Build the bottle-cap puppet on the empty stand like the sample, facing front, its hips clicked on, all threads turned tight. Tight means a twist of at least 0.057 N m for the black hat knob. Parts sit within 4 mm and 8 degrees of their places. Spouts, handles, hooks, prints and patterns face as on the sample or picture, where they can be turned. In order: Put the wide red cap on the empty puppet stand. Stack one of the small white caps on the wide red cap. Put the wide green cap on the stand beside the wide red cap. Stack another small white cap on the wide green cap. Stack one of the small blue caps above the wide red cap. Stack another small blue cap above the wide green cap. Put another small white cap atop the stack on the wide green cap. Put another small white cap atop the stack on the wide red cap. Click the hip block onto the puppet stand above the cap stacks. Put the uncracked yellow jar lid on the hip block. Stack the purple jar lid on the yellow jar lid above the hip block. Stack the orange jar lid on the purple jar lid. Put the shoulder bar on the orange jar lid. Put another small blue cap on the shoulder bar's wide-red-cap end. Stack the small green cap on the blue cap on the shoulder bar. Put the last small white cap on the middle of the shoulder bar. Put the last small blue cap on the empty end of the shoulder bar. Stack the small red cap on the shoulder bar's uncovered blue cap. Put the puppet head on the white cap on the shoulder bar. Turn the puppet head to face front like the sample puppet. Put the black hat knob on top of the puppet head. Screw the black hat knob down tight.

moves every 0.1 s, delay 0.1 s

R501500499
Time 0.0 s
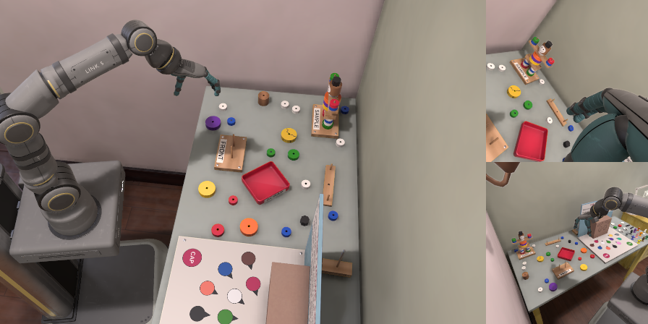C555 R472710449500600500600500508081t513490603i518589604m503590605e382681402

R501497496500501500500t500506501i500494501m500494500
R502494492500503500500t500511501i500489501m500488500
R504503483500506500500t500511501i500488501m500488500
R506522474500510500500t500512500i500489500m500488500
R507541466500512500500t500501500i500500499m500499500
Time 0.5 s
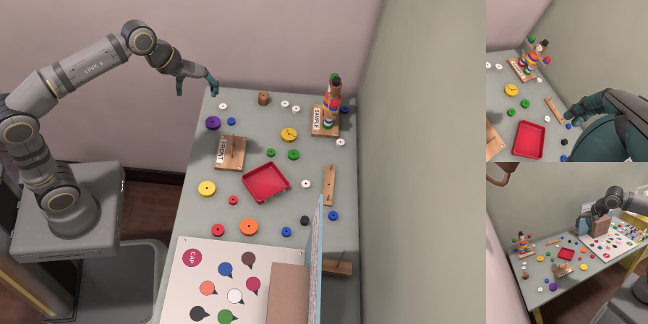C555 R472709447500600500600500505067t513499605i518579606m503580605e382681402

R508550463500514500500t500506500i500497500m500498500
R508554462500514500500t500503500i500498500m500497500
R508555463500514500500t500504500i500494500m500495500
R508555463500514500500t500504500m500495500
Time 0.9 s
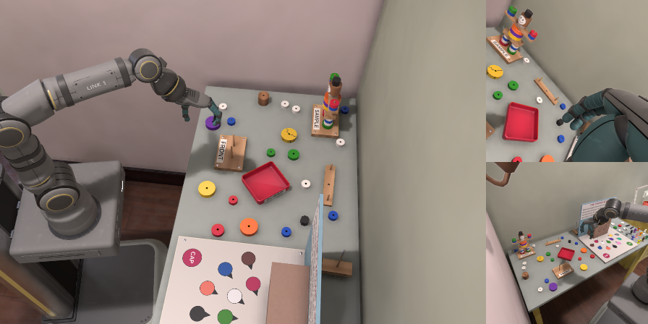C555 R475724435500600500599500490057t513505605i518574605m503575605e378681400

R508554463500514500500t500504500i500498500m500499500
R508554462500514500500t500510500i500495500m500497500
R508555462500513500500t500500499i500499500m500499500
R508555462500514500500t500499500
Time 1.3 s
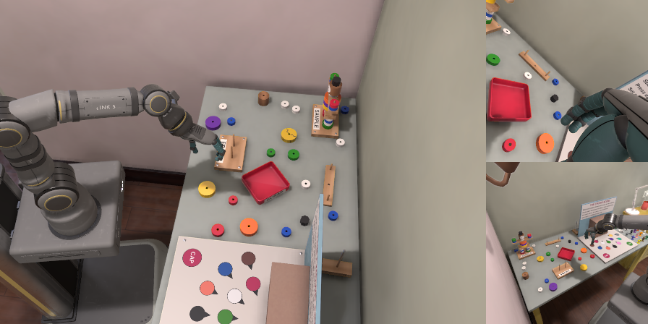C555 R478744423500600500596500473047t513510605i518570605m503571605e379681400

R508554463500514500500t500496500i500502500
R508554463500514500500
R508554463499514500500
R507554464499513500500
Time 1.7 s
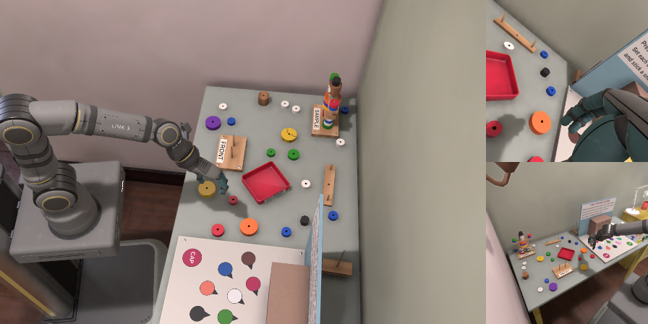C555 R480763410500600500591500458048t513509605i518569605m504570605e387681402

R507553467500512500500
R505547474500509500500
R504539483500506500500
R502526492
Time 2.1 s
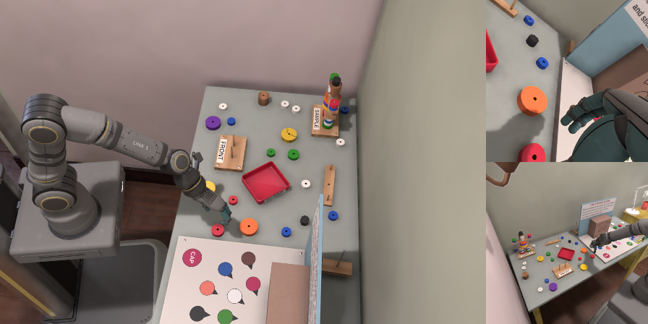C555 R482779399500600500584500446048t513509605i518570605m504570605e400684404

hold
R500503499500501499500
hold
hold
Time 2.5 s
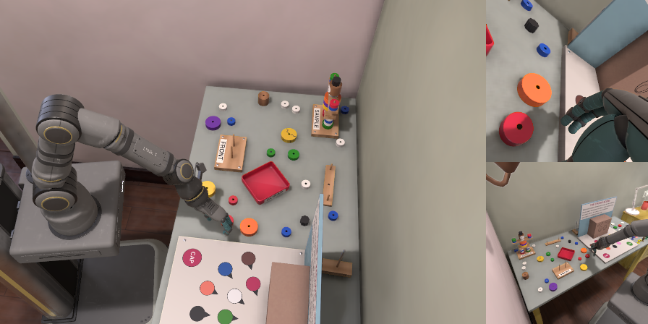C555 R483788396500600500582500443048t513509605i518570605m504570605e405685406

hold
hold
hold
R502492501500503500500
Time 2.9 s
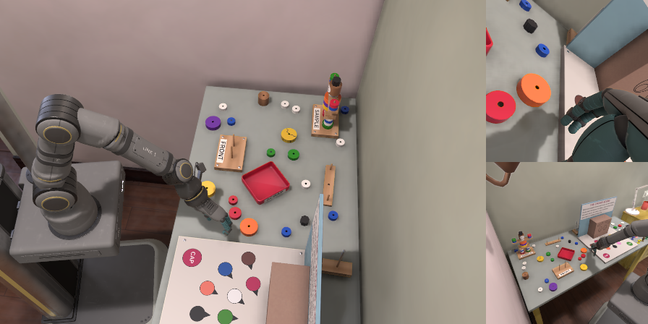C555 R483788396500600500582500442048t513509605i518570605m504570605e405685406

R504485503500507500500
R506483506500514500500
R507488508500519500500
R509495510500522500500
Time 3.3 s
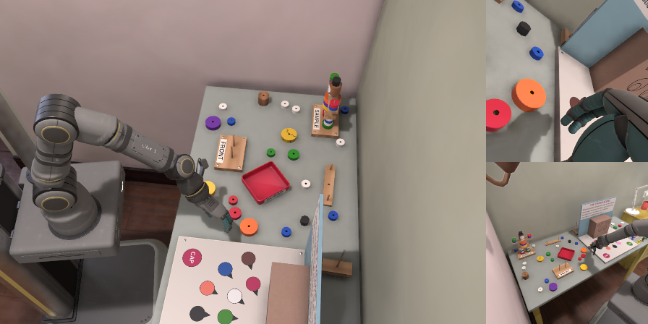C555 R484784397501600500577499437048t513509605i518570605m504570605e404685406

R509499510500524500500
R510501510500524500500
R509502510500524500500
R510503511500523500500
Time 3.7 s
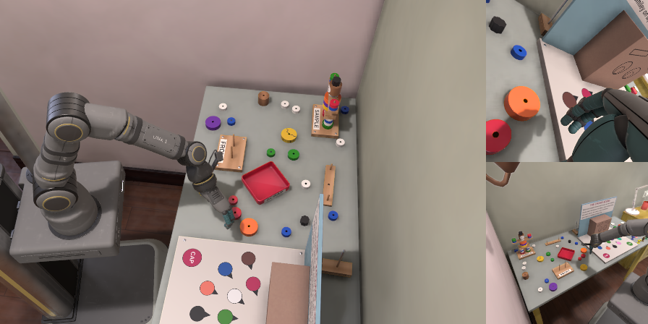C555 R486783400500600500560499420048t513509605i518570605m504570605e409688409

R510503511500523500500
R510504510500524500500
R509506510500523500500
R508509508500521500500
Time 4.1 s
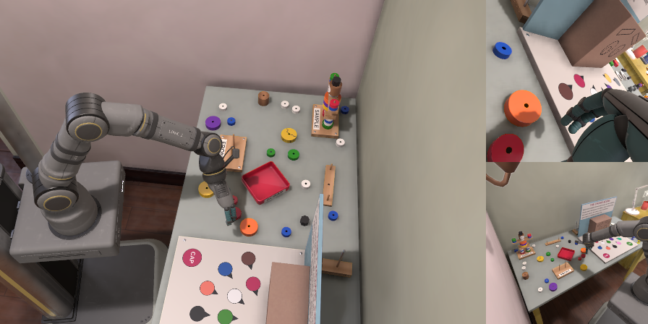C555 R490784404500600500531500405048t513509605i518570605m504570605e417692413

R507512507500517500500
R504509504500511500500
hold
R500501500
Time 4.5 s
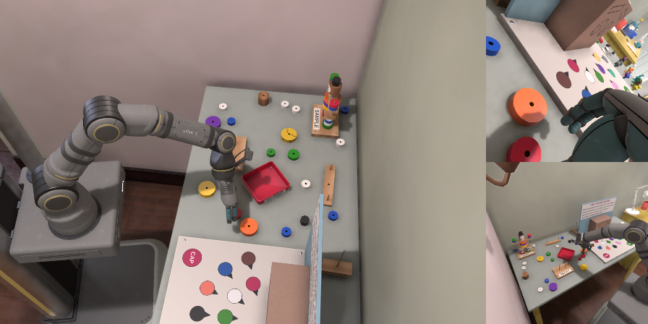C555 R493788407500600499510499400048t513509605i518570605m504570605e423698416

hold
hold
R503504502
R506509505
R508516506
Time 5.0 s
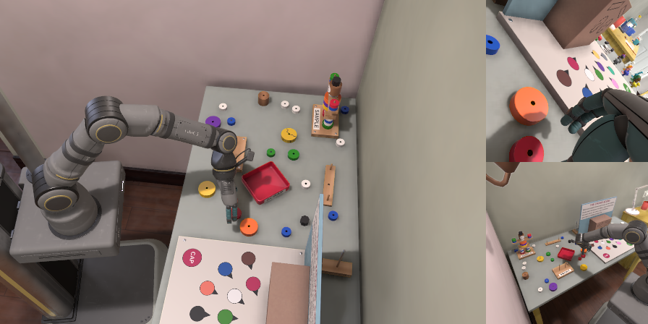C555 R493788407500600499509499400048t513509605i518570605m504570605e424699417

R507520506t500503500i500497500m500497500
R504520503t500505500i500495500m500495500
R502518501t500505500i500495500m500495500
R500512500t500505500i500495500m500495500
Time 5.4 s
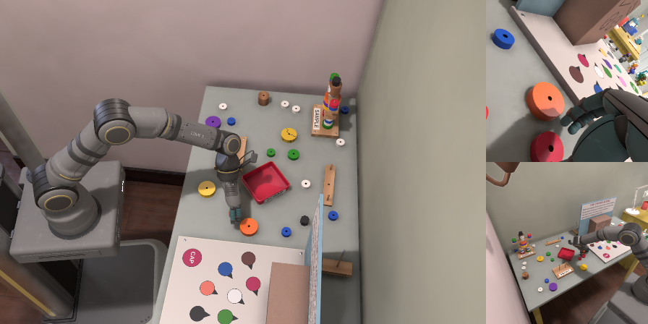C555 R495794410500600499509499400044t513511605i518567605m504568605e428703419

Rt500504500i500495500m500495500
Rt500504500i500495500m500495500
R500499499t500504500i500495500m500495500
Rt500499500i500501500m500495500
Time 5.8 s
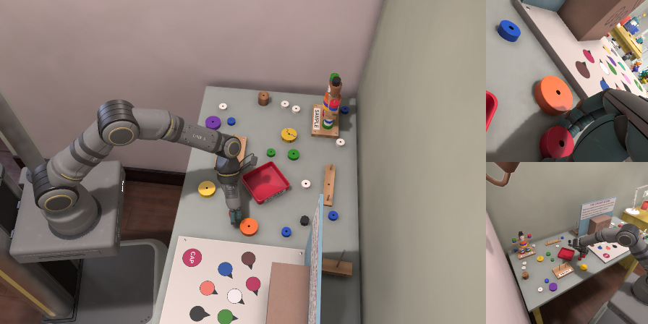C555 R495798410500600499509499400034t513515605i518562605m504562605e429705419

Rt500502500i500499500m500499500
Rt500507499i500496499m500499499
Rt500509499
R501499499t500507499m500498499
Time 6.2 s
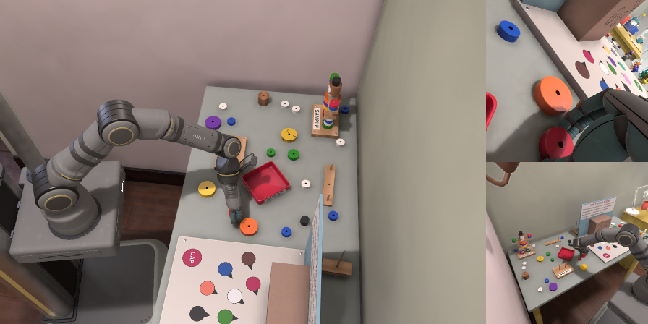C555 R495797410500600499509499400033t513515605i518561605m504560606e429705419

hold
hold
hold
R500491502501499500500
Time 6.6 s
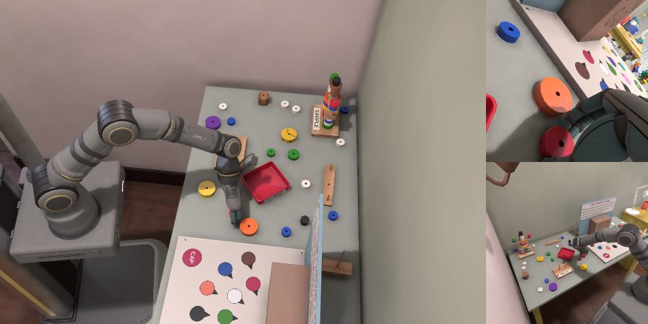C555 R495797410500600499509499400032t513516605i518561605m503560605e429705419

R499482507501497500500i500496499
R499473520501492500500t501507499m500497499
R499470534500487500500
R499471546500482500500i500495500
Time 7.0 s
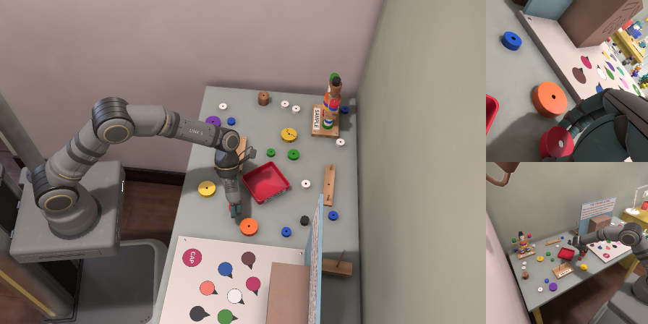C555 R495791414500600500514500401032t513516605i518561605m503560605e426702419

R498474552500479499500
R498477555500478499500
R498478555500477500500
R499478555500477500500i499495499
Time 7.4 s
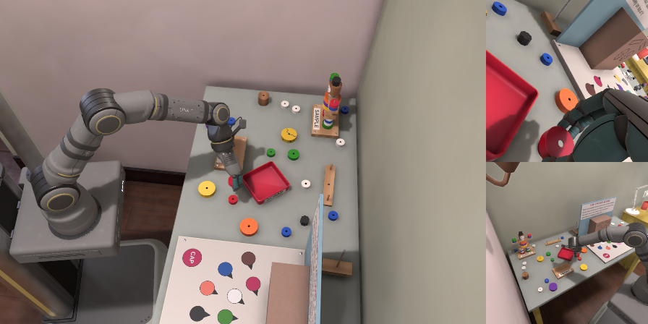C555 R494782432501600500538500407032t513516605i518561606m503560605e421698422

R499477555501477500500t500508499
R499477555501478500500
R499477555501478500500
R499479554500478499500
